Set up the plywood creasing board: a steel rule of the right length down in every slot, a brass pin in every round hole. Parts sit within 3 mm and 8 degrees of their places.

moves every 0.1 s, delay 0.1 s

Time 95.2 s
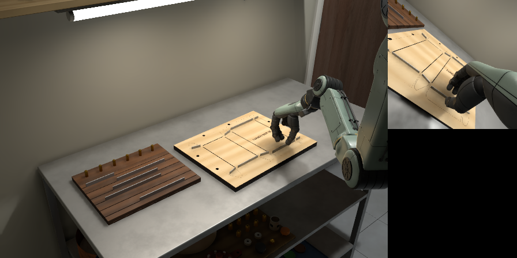C531 R577686546500600500436500577013t520540648i530573650m508572649r487549578e603646442

R455493483t499498501i500501500
R447498480
R443500479i500501500
R442500478
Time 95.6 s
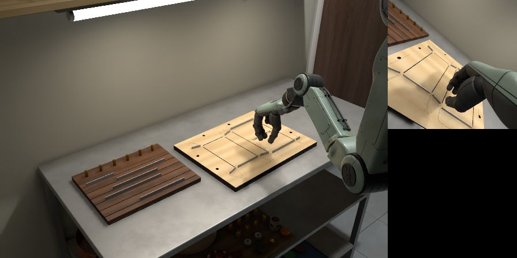C531 R556683539501600500436501577016t519539649i530573650m508573649r487548579e602647438

R441500478500501501500
R441500478
R441500478
R441500478500500501500
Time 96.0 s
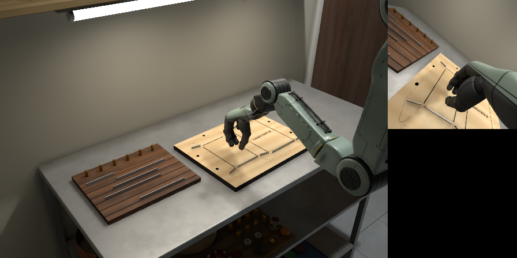C531 R530684529501600500437501578016t519539649i531573650m508573649r487548579e598646441

R440500478
R440500479500501501500
R441500478
R441500478
